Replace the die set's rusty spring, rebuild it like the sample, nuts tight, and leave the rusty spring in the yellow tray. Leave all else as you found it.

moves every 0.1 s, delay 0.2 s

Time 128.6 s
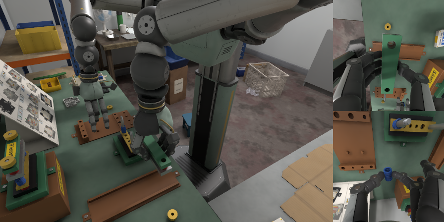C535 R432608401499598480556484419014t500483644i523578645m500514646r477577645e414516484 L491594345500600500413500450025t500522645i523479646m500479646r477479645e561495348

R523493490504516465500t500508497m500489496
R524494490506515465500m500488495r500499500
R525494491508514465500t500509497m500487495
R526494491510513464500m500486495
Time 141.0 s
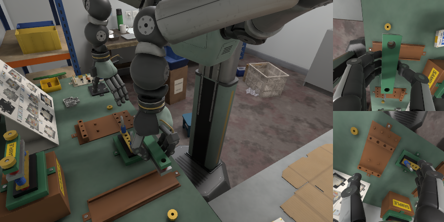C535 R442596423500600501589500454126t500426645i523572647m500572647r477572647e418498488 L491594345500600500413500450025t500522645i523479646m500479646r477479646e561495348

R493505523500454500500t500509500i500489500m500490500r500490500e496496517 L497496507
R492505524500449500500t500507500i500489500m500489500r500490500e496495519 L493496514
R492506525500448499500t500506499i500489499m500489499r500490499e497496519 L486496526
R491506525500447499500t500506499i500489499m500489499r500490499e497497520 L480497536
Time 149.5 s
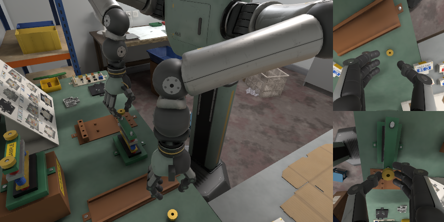C535 R457604408496600498422496438026t500477645i523518646m500520647r477517646e427501468 L503616330500600500600500507040t500530645i523472646m500472647r477472646e570514342

L501521500499498500500
L500512502
R500499502 L500505502
hold
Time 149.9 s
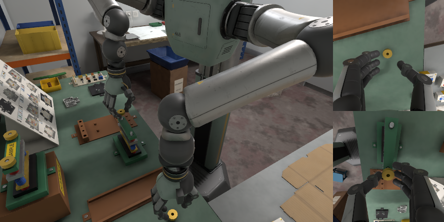C535 R457605408497600498422496438026t500477645i523518646m500520647r477517646e427501468 L505629326500600500598500520040t500530645i523472646m500472647r477472646e569522340

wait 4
R500499502
R499499503 L499499502
L499498503
hold
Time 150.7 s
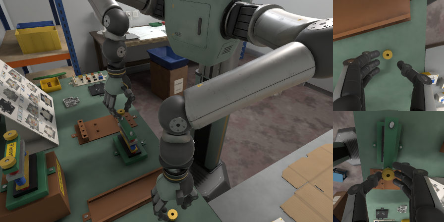C535 R457605408496600498422496438026t500477645i523518646m500520647r477517646e427501468 L505630327500600500598500520040t500530645i523472646m500472647r477472646e569523340

hold
L500499501
R500500502
R500503501
R500506500
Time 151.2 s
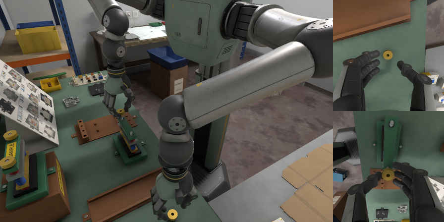C535 R457605408496600498422496438026t500477645i523518646m500520647r477517646e427501469 L505629327500600500598500520040t500530645i523472646m500472647r477472646e569523340

R500507500
R500507500
R501506501
R501505501
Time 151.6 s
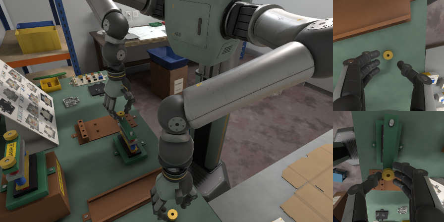C535 R456608408497600498422496438026t500477645i523518646m500520647r477517646e426502468 L505629327500600500598500520040t500530645i523472646m500472647r477472646e569523340

hold
R500500502
hold
hold
R500500501500505500500t500504499i500499500m500497499r500499500 L500504502500500501500
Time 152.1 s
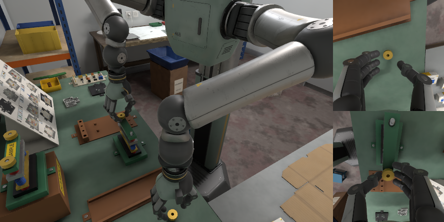C535 R457609408496600497422496438026t500477645i523518646m500520647r477517646e426504467 L505629327500600500598500520040t500530645i523472646m500472647r477472646e569523340

R500500501500514500500t500514495i500494498m500491497r500494498 L499509502
R500500502500532500500t500525489i500488496m500485495r500488496 L500513502499500502500
R499499501499549500500t500531484i500485494m500481492r500485494 L499515502499500503500
R498499501499557500500t500528487i500489496e501506496 L500516501
